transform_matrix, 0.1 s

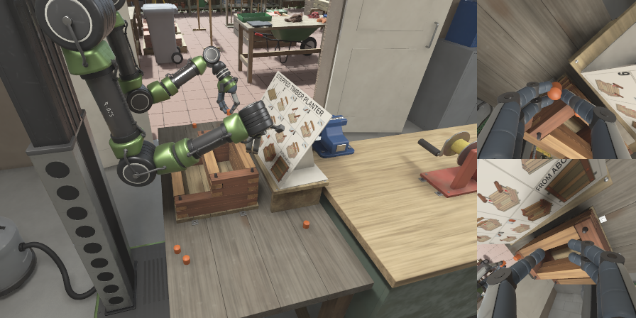R 495 -124 1092, 8 41 -91, -42 -81 -40, 35, tips 0 -26 145, 12 26 147, -12 26 147. L 488 232 1042, 5 -6 -100, 67 -74 7, 9, tips 0 13 144, 12 -15 145, -12 -11 146. Base. Camera 230 -921 1626, 21 78 -59, 97 -25 1
right matrix: 0.902 -0.425 0.080 0.495 -0.418 -0.811 0.409 -0.124 -0.109 -0.402 -0.909 1.092; gripper: 0.035; thumb: 0.000 -0.026 0.145; index: 0.012 0.026 0.147; middle: -0.012 0.026 0.147
left matrix: 0.740 0.671 0.046 0.488 0.672 -0.738 -0.058 0.232 -0.005 0.074 -0.997 1.042; gripper: 0.009; thumb: 0.000 0.013 0.144; index: 0.012 -0.015 0.145; middle: -0.012 -0.011 0.146
base: 0.000 0.000 0.000

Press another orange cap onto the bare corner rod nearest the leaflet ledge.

right matrix: 0.889 -0.443 0.115 0.506 -0.442 -0.769 0.462 -0.193 -0.116 -0.461 -0.880 1.067; index: 0.012 0.026 0.146
left matrix: 0.734 0.679 0.014 0.426 0.679 -0.733 -0.040 0.195 -0.016 0.039 -0.999 1.044; gripper: 0.000; thumb: 0.000 -0.015 0.129; index: 0.012 0.012 0.132; middle: -0.012 0.013 0.133
